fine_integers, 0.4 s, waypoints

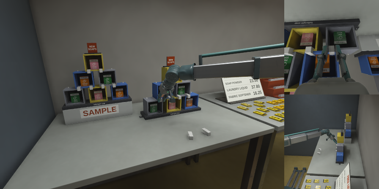R 827 553 131, 62 1 -79, 0 100 1, 23. Base. Camera 75 904 400, 92 -27 -27, -30 -95 -4
82659,55284,13115,-10,24754,84,2262,0,0,0

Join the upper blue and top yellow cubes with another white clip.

80805,55264,13570,188,24768,-17,2729,0,50,2
